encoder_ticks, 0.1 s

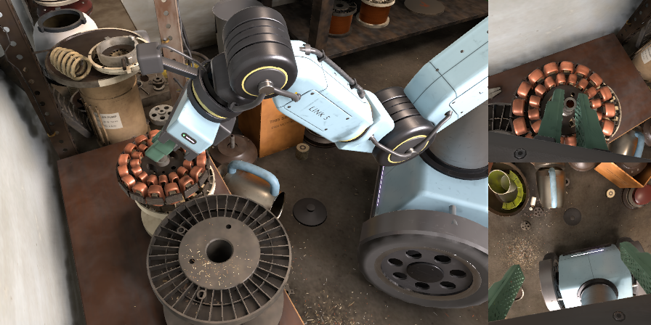R joints 88 6 -78 87 -93 102 -99, 420 39 325, 0 0 -100, 0 -100 0, 110. L joints 34 15 36 99 12 -99 154, 511 523 263, 64 9 -76, 15 -99 1, 14. Torso joints 20. Camera 274 833 632, 23 -64 -73, -94 -34 0
3048,2117,1166,3040,993,3209,918,110,2430,2222,2454,3174,2187,919,3805,14,20

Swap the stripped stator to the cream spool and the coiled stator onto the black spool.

3047,2119,1166,3045,992,3209,920,110,2392,2244,2521,3241,2214,876,3793,0,21
